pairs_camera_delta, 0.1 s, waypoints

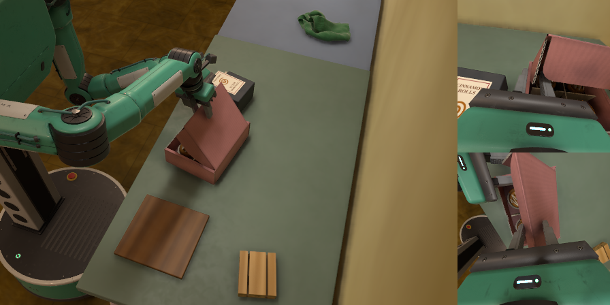R -79 -123 1261, 18 52 83, 87 31 -38, 38. L -19 -164 1380, 79 61 5, -49 68 -55, 25. Base. Camera 1113, 4 -61 -79

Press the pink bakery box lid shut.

R: position x=+0 y=+2 z=+1 rotation rx=+0.0 ry=-0.1 rz=+0.1 grip=-1 | L: position x=-5 y=-2 z=+2 rotation rx=-0.2 ry=-0.1 rz=+0.5 | base forward=+0 left=-1 turn_left=+0.0
